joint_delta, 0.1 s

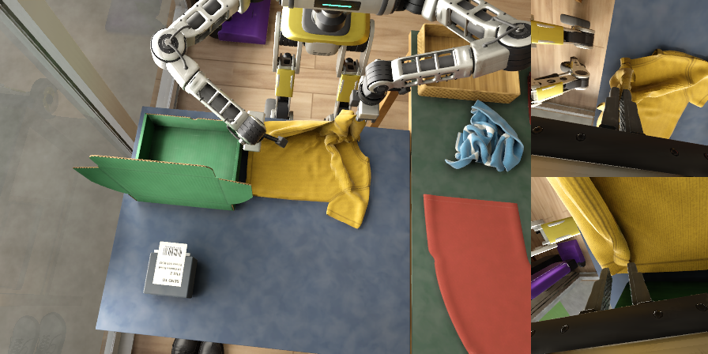R joints 89 43 -107 101 105 -85 -33, 363 -189 44, -37 0 -93, 93 -4 -37, 24. L joints 118 35 -113 125 -74 72 -7, 329 105 155, 0 0 -100, 100 0 0, 4. Torso joints 379. Base. Camera 863 -106 1220, -29 -3 -96, -10 100 0

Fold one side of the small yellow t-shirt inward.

R518486511487493504573500 L500503500502498497503498 B500500500
